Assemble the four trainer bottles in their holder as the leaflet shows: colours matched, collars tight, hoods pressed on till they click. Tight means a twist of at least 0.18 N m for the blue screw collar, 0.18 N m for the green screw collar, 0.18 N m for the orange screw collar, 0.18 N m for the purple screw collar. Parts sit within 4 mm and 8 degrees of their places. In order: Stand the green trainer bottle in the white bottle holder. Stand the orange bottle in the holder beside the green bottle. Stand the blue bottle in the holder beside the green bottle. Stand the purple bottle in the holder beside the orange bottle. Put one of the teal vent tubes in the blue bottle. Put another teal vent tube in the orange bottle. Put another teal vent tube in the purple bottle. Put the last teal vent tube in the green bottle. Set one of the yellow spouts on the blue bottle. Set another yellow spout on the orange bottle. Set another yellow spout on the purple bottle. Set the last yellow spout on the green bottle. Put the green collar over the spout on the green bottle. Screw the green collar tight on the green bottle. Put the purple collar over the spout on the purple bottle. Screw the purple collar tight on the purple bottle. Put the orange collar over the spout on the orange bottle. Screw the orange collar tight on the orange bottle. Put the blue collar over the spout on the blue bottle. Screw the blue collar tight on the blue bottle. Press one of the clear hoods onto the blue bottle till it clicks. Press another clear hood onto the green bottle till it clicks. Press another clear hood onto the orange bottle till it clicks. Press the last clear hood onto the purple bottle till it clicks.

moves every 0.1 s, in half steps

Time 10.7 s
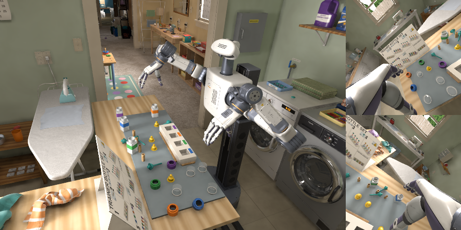C530 R475626552500600500407500464096t515488623i521606624m504606625r487607622l472604602e486603640 L554636442500600500594500535096t515512623i521394624m504394625r487393622l472396602e637644452

hold
R500496500 L500496500
R500488500e500488500 L500488500e500488500
R500476500e500474500 L500476500e500474500
R500462500e500462500 L500464500e501462502
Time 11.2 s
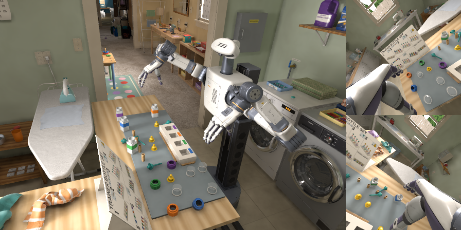C530 R475624552500600500407500464096t515488623i521606624m504606625r487607622l472604602e486601640 L554634442500600500594500535096t515512623i521394624m504394625r487393622l472396602e637641452

R501452502e500456500 L501454502e497456499
R500444500e502450499 L500442500e495448498
R500448500e502450499 L500446500e497450499
R500454500e500454500 L500454500e500454500
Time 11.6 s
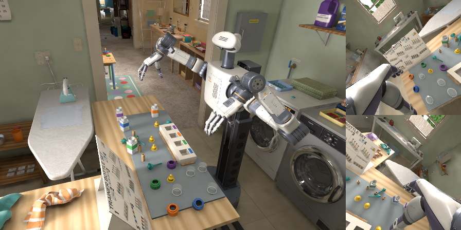C530 R475614552500600500407500464096t515488623i521606624m504606625r487607622l472604602e486591640 L554623442500600500594500535096t515512623i521394624m504394625r487393622l472396602e636631452

R500454500e500454500 L500454500e500456500
R500452500e500454500 L500452500e500452500
R500456500e500456500 L500458500e500456500
R500458500e500458500 L500458500e500458500
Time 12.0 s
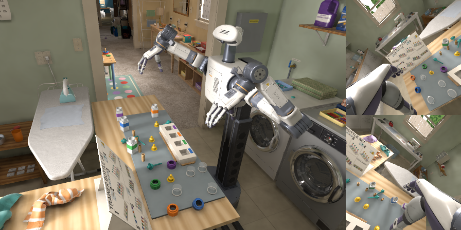C530 R475604552500600500407500464096t515488623i521606624m504606625r487607622l472604602e486582640 L554614442500600500594500535096t515512623i521394624m504394625r487393622l472396602e636622452

R500458500e500456500 L500456500e500458500
R500456500e500454500 L500454500e500454500
R500454500e500454500 L500454500e500454500
R500456500e500456500 L500456500e500456500
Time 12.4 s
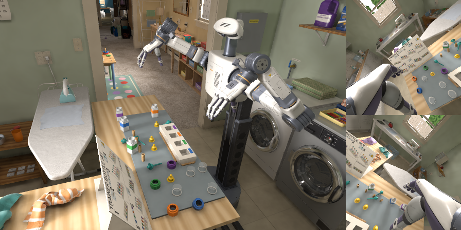C530 R475595552500600500407500464096t515488623i521606624m504606625r487607622l472604602e486573640 L554605442500600500593500535096t515512623i521394624m504394625r487393622l472396602e636613452

R500456500e500456500 L500458500e500456500
R500458500e500456500 L500458500e503456501
R500456500e500456500 L500458500e500456500
R500460500e498458501 L500460500e503458501
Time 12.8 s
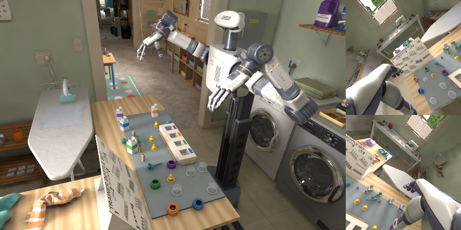C530 R475586552500600500407500464096t515488623i521606624m504606625r487607622l472604602e486564640 L554597442500600500594500535096t515512623i521394624m504394625r487393622l472396602e636604452

R500470500e496464502 L500470500e506464503
R500484500e498478501 L500484500
hold
hold
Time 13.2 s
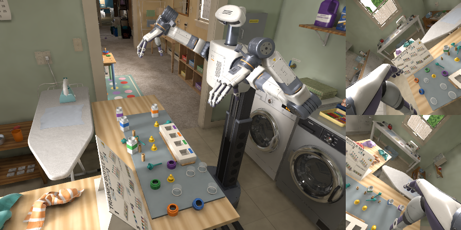C530 R475583552500600500407500464096t515488623i521606624m504606625r487607622l472604602e486559640 L554593442500600500593500535096t515512623i521394624m504394625r487393622l472396602e637600452

hold
hold
hold
B500501500
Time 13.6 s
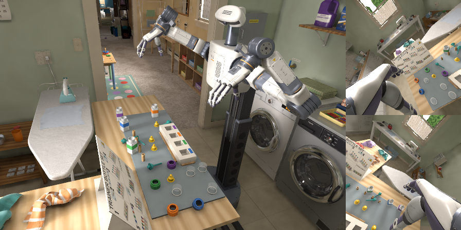C530 R475582552500600500407500464096t515488623i521606624m504606625r487607622l472604602e486559640 L554592442500600500594500535096t515512623i521394624m504394625r487393622l472396602e637600452

B500509500
B500524500
B500540500
B500551500
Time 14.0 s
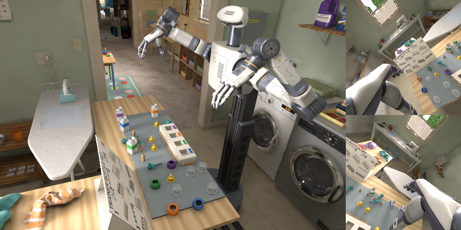C530 R478582544500600499407500464096t515488623i521606624m504606625r487607622l472604602e489559632 L557592434500600499594500535096t515512623i521394624m504394625r487393622l472396602e640599444

B500552500
B500546500
B500533500
B500515500
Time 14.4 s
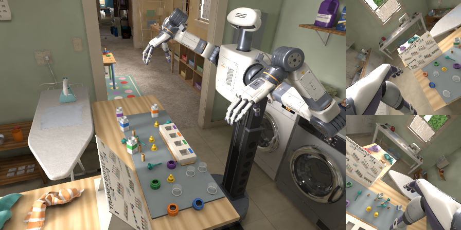C530 R486582523500600501407500464096t515488623i521606624m504606625r487607622l472604602e496559614 L565593413500600501593500536096t515512623i521394624m504394625r487393622l472396602e647600426

hold
hold
hold
hold
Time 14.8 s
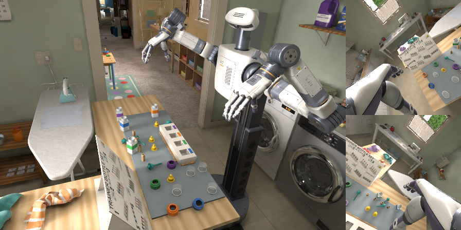C530 R484582527500600500407500464096t515488623i521606624m504606625r487607622l472604602e496559614 L563592417500600500594500535096t515512623i521394624m504394625r487393622l472396602e647599426

R505500488
hold
hold
hold
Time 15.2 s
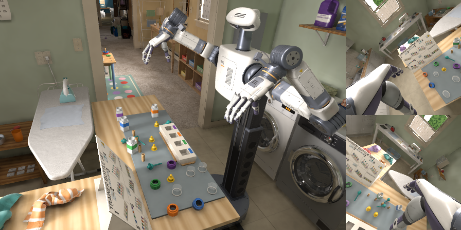C530 R485582525500600500407500464096t515488623i521606624m504606625r487607622l472604602e496559613 L564593416500600500593500535096t515512623i521394624m504394625r487393622l472396602e647600426

hold
hold
hold
L502506495
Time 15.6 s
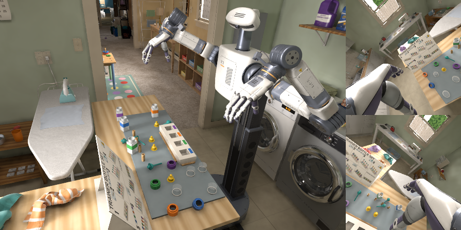C530 R485582525500600500407500464096t515488623i521606624m504606625r487607622l472604602e496559614 L564593416500600500593500535096t515512623i521394624m504394625r487393622l472396602e647600426

L502514495499502498500
L501524493501506497500
L502532490501508497500e505520504
L502544486500510496500e505530504
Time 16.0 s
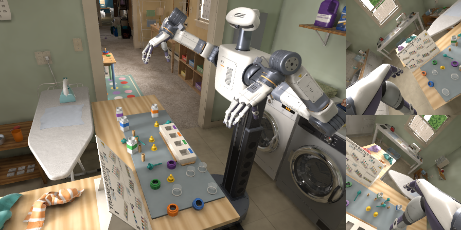C530 R485582526500600500407500464096t515488623i521606624m504606625r487607622l472604602e496559613 L564598414502600500595498532096t515512623i521394624m504394625r487393622l472396602e648602426

L501556484500514496500e505536506
L498568483502518495500e506538508
L494574488503520496500e503544510
L490582494503522496500e498548510
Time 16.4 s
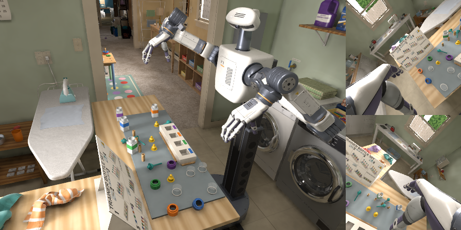C530 R485582525500600500407500464096t515488623i521606624m504606625r487607622l472604602e496559613 L564612411505600501598495519096t515512623i521394624m504394625r487393622l472396602e649609428

L482588500503526496500e496550509
L475596508504530498500e487556509
L467594515503532501500e482558509
L463592524503534501500e476558510
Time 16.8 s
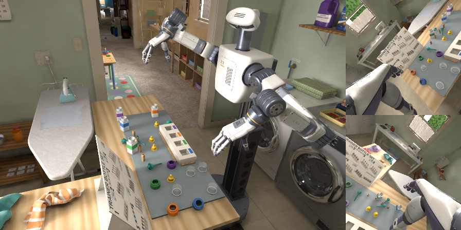C530 R485582526500600500407500464096t515488623i521606624m504606625r487607622l472604602e496559613 L558631413507600502600493498096t515512623i521394624m504394625r487393622l472396602e647620430

L457590534501536502500e472556510
L453582540502536504500e469552509
L450576546501536506500e466550509
L450566546501534506500e463544508
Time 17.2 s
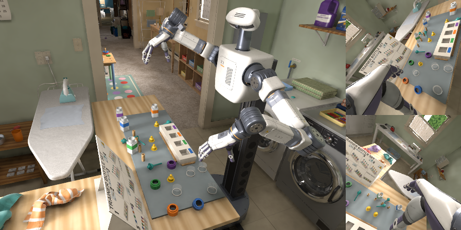C530 R485582526500600500407500464096t515488623i521606624m504606625r487607622l472604602e496559613 L549647422505600501596496473096t515512623i521394624m504394625r487393622l472396602e641630431

L453558547501532506500e465538507
L458546545501528506500e470530507
L464536539498524505500e476524506
L472526533498518505500e478520505
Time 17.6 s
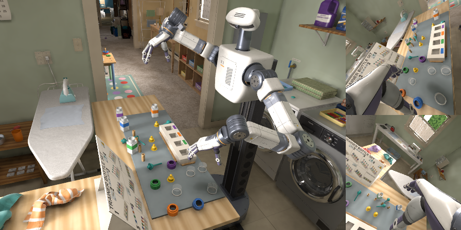C530 R485582526500600500407500464096t515488623i521606624m504606625r487607622l472604602e496559613 L540656430502600500589498455096t515512623i521394624m504394625r487393622l472396602e634637432

L481518524500512504500
L489510513501508502500
L496504505
hold
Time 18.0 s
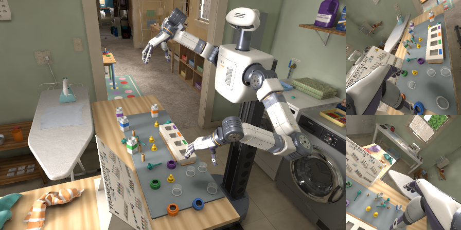C530 R485582526500600500407500464096t515488623i521606624m504606625r487607622l472604602e496559613 L538658433501600500587500451096t515512623i521394624m504394625r487393622l472396602e632638433

hold
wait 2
Lr500504501
Li501500500m501500500r500524499l501512505
Li502500500m502500500r501557481l505543504
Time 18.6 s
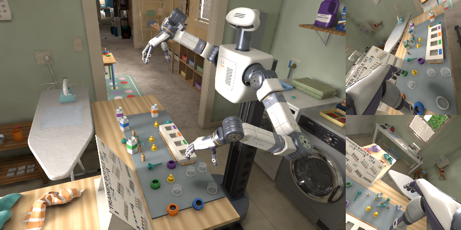C530 R485582526500600500407500464096t515488623i521606624m504606625r487607622l472604602e496559613 L538658433500600500587500451096t515512623i522395624m505394625r487411622l473404606e632639433

Li502500500r502559455l507562480
Lr502537451l505549456
Ll503521459
hold
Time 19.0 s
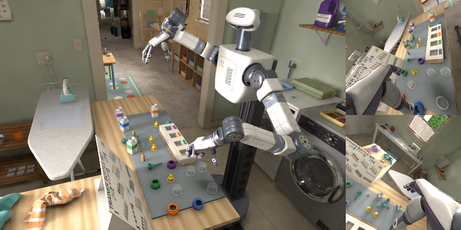C530 R485582526500600500407500464096t515488623i521606624m504606625r487607622l472604602e496559613 L538658433500600500587500451096t515512623i523394624m506394625r489461571l479462566e632639433

Lr501500498l500499492
R498502505 L496498505t500492501i500511501m500508500r501499496l500499495
R496508522500498500500 L478492518t500489501i500515501m500512500
R492520545500494500500 L456490537t500486501i501513500m500512500r500499497
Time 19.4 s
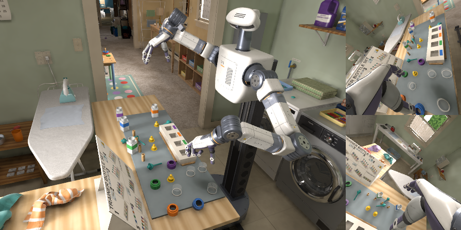C530 R485583528500600500407500463096t515488623i521606624m504606625r487607622l472604602e496560615 L536657435500600500587500451083t515503624i523407625m506403625r490460567l479461560e630638432

R486544568500492500500 L432502556498498501500t500488500i501511500m500512500
R484566581500492500500 L416514569t500487500i500505500m500512500
R484576585500490500500 L410522574t500494500i500505500m500510500
R484576585500490500500e513556604 L411522571501498502500t500495500i500505500m500505500
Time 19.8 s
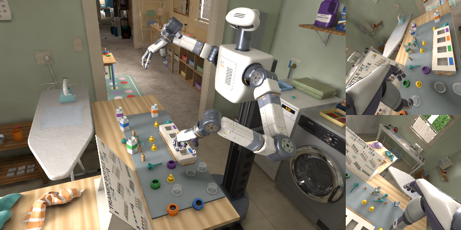C530 R481596544499600500410499457096t515488623i521606624m504606625r487607622l472604602e495570632 L519660448500600499588499452059t515491624i524416625m506417625r490460566l479461559e616642433

R485576584499490498500e524554602 L413524570t500494500i500504500m500502500r500500499
R487574583500490500500 L415522571t500499500i500501500m500501500
R487576583500490500500 L414524572500498500500t500492500i500504500m500505500
R485576584502490499500 L414524572t500501500i500501500m500501500e411528546
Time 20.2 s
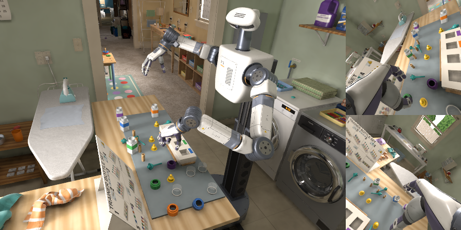C530 R479611561499600500413499451096t515488623i521606624m504606625r487607622l472604602e501581652 L502664463500600500588500453050t515485624i524420625m506420625r490460566l479461559e598648439

R485576584502492499500 L412524573t500501500
R485576584500492500500 L414522572499498503500i500498500
R487576583500490500500 L413522570i500499500
R487574583500490500500 L414522569
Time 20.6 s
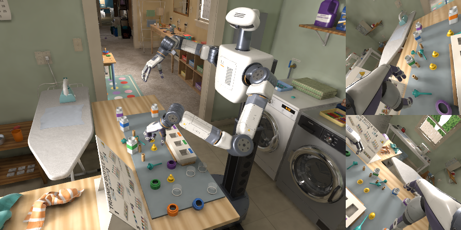C530 R476627578500600500416500445096t515488623i521606624m504606625r487607622l472604602e514591670 L484669477500600500589500454053t515487624i524419625m506419625r490460566l479461559e581652449

R485574584500490500500 L413522570500498500500
R485576584499492498500 L413524570
R484576585500492500500 L412524573
R485576584500490500500 L414524572499498503500
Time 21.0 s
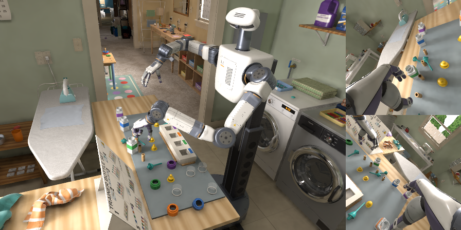C530 R473642595500600500420500440096t515488623i521606624m504606625r487607622l472604602e530595682 L467674492501600500589499455054t515487624i524419625m506419625r490460566l479461559e565651461

R485574584500490500500 L413522570
R488572581500492500500 L419526565
R489562569498492501500 L436530551501498502500
R491548552 L458534536
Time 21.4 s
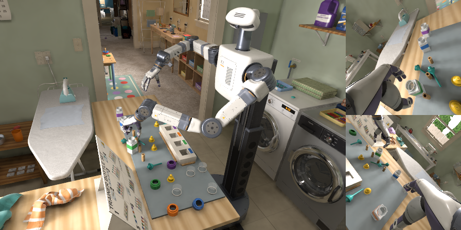C530 R471656610500600500424500435096t515488623i521606624m504606625r487607622l472604602e541595688 L452679504500600500590500456054t515487624i524419625m506419625r490460566l479461559e552646474

R494524528500498500500 L480522513
L495508503
hold
hold
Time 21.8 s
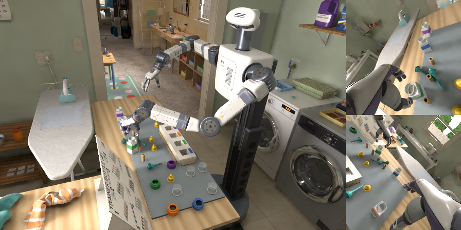C530 R470658612500600500424500435096t515488623i521606624m504606625r487607622l472604602e543595688 L450681505500600500590500456054t515487624i524419625m506419625r490460566l479461559e550646477

R500500500
hold
hold
L499512498
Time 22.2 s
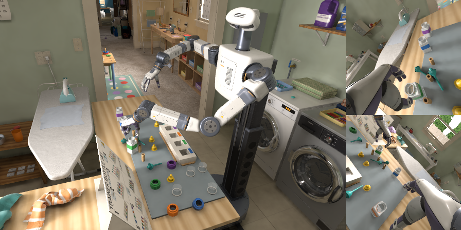C530 R470658612500600500424500435096t515488623i521606624m504606625r487607622l472604602e543595688 L450681506499600500590501456054t515487624i524419625m506419625r490460566l479461559e550646477

L500530500499500498500t500497500i500502500m500502500
L501540502t500495500i500505500m500505500
L499536503t500495500i500505500
L498524501t500496500i500505500m500505500
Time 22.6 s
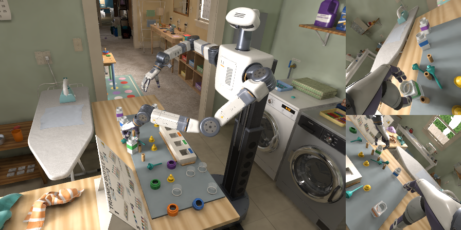C530 R470658612500600500424500435096t515488623i521606624m504606625r487607622l472604602e543595688 L450688506500600500590499456044t515483625i524424625m506423625r490460566l479461559e551647478

L500510500t500496500i500505500m500505500
Lt500496500i500505500m500505500
Lt500496500i500505500m501505500
Lt500496500i500505500m501505500
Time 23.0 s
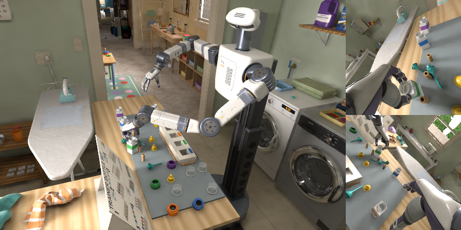C530 R470658612500600500424500435096t515488623i521606624m504606625r487607622l472604602e543595688 L450689506500600500590500456035t515479625i524430625m506429626r490460566l479461559e551647478

Lt500495500i500505500m500502500
Lt500498500i500501500
L500490500t500490498i499504499m500505498r500500499l500500499
L500460500t501482496i499508498m500509497r500500497l501500497
L502426499t502478494i499511497m500511496
